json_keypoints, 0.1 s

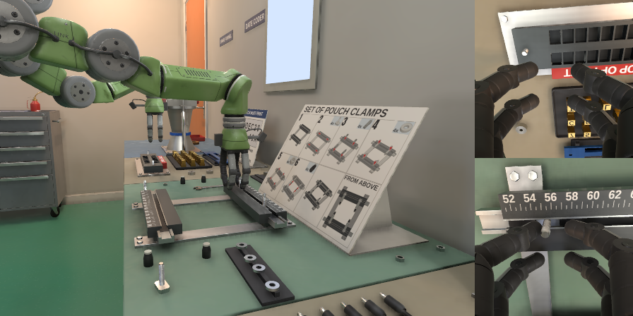R 599 -41 56, 1 2 -100, -1 -100 -2, 21, tips 18 -18 146, 18 19 147, -18 18 146, -18 -18 146. L 432 414 132, 0 0 -100, 9 100 0, 31, tips 18 23 146, 18 -23 147, -18 -23 146, -18 23 146. Base. Camera 333 -832 273, 32 93 -18, 95 -33 1
{"right": {"points": [597.3, -43.2, 175.6, 599.0, -21.0, 56.0, 598.6, -61.7, 55.3], "thumb": [18.4, -18.2, 146.3], "index": [18.4, 18.5, 146.9], "middle": [-18.4, 18.4, 146.1], "ring": [-18.4, -18.1, 146.2]}, "left": {"points": [432.4, 414.7, 252.0, 434.5, 439.6, 131.9, 429.9, 389.0, 132.1], "thumb": [18.4, 23.5, 146.3], "index": [18.4, -23.3, 146.6], "middle": [-18.4, -23.1, 146.1], "ring": [-18.4, 22.9, 146.3]}, "base": [0.0, 0.0, 0.000]}

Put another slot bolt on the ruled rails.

{"right": {"points": [597.6, -46.6, 175.7, 599.2, -24.7, 56.0, 598.8, -65.5, 55.5], "index": [18.4, 19.0, 146.2], "middle": [-18.4, 18.5, 146.1], "ring": [-18.4, -18.2, 146.2]}, "left": {"points": [432.5, 415.0, 251.8, 434.6, 439.9, 131.7, 430.0, 389.3, 131.9], "thumb": [18.4, 24.3, 145.8], "index": [18.4, -23.4, 146.2], "middle": [-18.4, -23.4, 146.2], "ring": [-18.4, 23.4, 146.2]}, "base": [-0.1, 0.1, 0.000]}
